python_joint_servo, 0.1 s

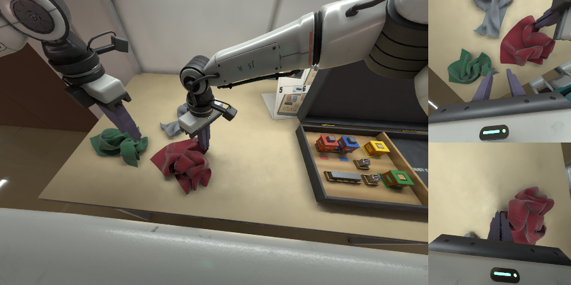R joints 109 -6 -119 81 -64 65 21, 427 70 847, 0 0 -100, -81 58 0, 2. L joints 99 64 -84 120 100 -100 32, 379 272 956, 0 0 -100, -42 -91 0, 40. Torso joints 310. Base. Head 6 54. Camera 142 7 1268, 58 6 -81, 10 -100 0
right.servo_j([1.900, -0.098, -2.069, 1.412, -1.116, 1.135, 0.374])
right.gripper.move(0.002)
left.servo_j([1.725, 1.113, -1.469, 2.092, 1.752, -1.741, 0.562])
left.gripper.move(0.040)
torso.move(0.310)
base.move(0.000, 0.000, 0.000)
head.move(0.100, 0.950)

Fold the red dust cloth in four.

right.servo_j([1.905, -0.063, -2.063, 1.451, -1.133, 1.135, 0.303])
left.servo_j([1.676, 1.110, -1.485, 2.132, 1.706, -1.696, 0.505])
head.move(0.101, 0.949)
